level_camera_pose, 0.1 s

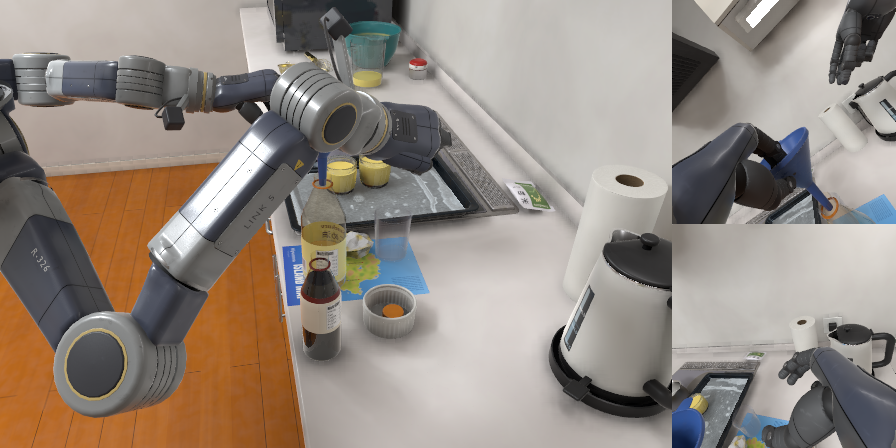R 78 328 692, -7 64 76, 100 0 9, 60, tips 15 9 125, 24 84 125, 7 84 125, -10 40 66, -22 39 60. L -65 370 828, 61 77 16, -76 63 -12, 0, tips 16 -39 124, 23 -52 125, 8 -51 125, -10 -43 56, -22 -42 51. Camera 678, 0 55 83, 100 1 0
R520582423493564576600500509060t500500500i500500500m500500500r500500500l500500500 L484592457561577516424563488000t500500500i500500500m500500500r500500500l500500500

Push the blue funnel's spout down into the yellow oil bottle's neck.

L484597457562577516424563488000t499477490i498509496m497513493l501501501
